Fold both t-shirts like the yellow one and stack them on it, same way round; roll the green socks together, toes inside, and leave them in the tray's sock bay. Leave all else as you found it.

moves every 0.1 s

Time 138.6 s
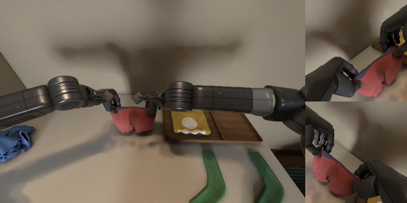C541 R502592344480598509480487597003t518543621i521563626m504561625r488556622l473557610e604550301 L468593346519598510480514403003t517458622i520440626m504441625r488446622l472445609e393555278 E500536

R503481515 L501481515
R503482516 L502482515
R503482516 L502483515
R503482516 L502483515
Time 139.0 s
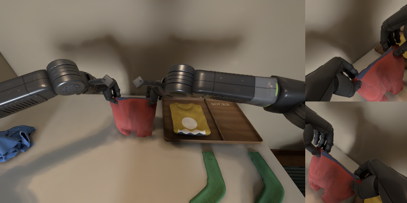C541 R503585351480598509480487597003t518543621i521563626m504561625r488556622l473557610e603546301 L467585352519598510480514403003t517458622i520440626m504441625r488446622l472445609e395552281 E500536

R503482513 L502483513
R503483512 L502482511
R503483509 L502483508
R502483507 L502483507e487495485
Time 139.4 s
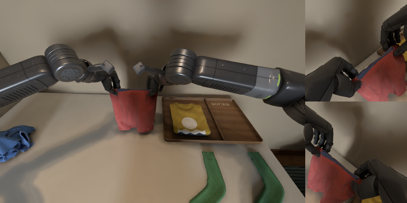C541 R503577355480598509480487597003t518543621i521563626m504561625r488556622l473557610e602543301 L467577357519598510480514403003t517458622i520440626m504441625r488446622l472445609e398549283 E500536

R502483506 L502484506
R503483505e466483510 L502484504
R503483504e467482509 L503484503
R503484503 L503484503
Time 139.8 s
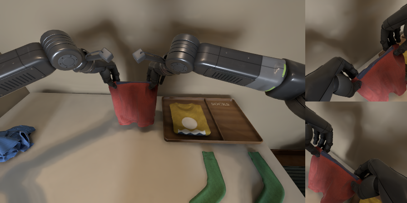C541 R503570357480598510480486597003t518543621i521563626m504561625r488556622l473557610e601540301 L467571359519598510480514403003t517458622i520440626m504441625r488446622l472445609e399545285 E500536

R502486502 L502486502
R502488502 L502488501
R502493501 L502493500
hold
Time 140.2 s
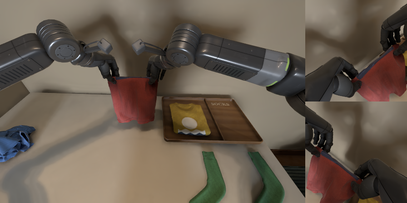C541 R503566358480598509480487597003t518543621i521563626m504561625r488556622l473557610e600537301 L467566359519598510480514403003t517458622i520440626m504441625r488446622l472445609e400543285 E500536

hold
hold
hold
hold
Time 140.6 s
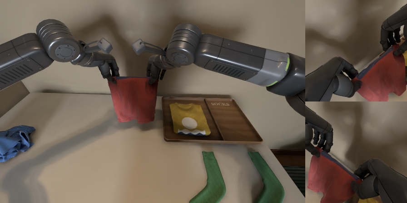C541 R503566358480598510480486597003t518543621i521563626m504561625r488556622l473557610e600537301 L467566359519598510480514403003t517458622i520440626m504441625r488446622l472445609e400543285 E500536

R503501501
hold
R503501501
hold
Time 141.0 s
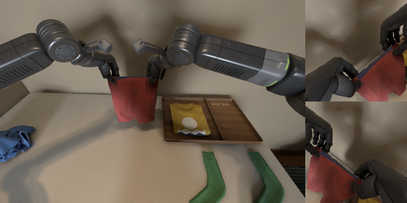C541 R503566358480598510480486597003t518543621i521563626m504561625r488556622l473557610e600538301 L467566359519598510480514403003t517458622i520440626m504441625r488446622l472445609e400543285 E500536

hold
hold
hold
L503501500
hold
hold
L502501499
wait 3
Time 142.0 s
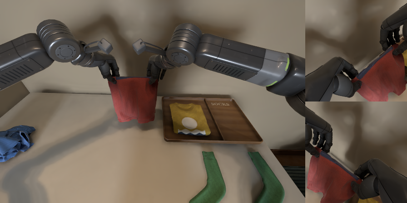C541 R503566358480598510480486597003t518543621i521563626m504561625r488556622l473557610e600538301 L467566359519598510480514403003t517458622i520440626m504441625r488446622l472445609e401543285 E500536

hold
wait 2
B503497500
B512488500
B523479500
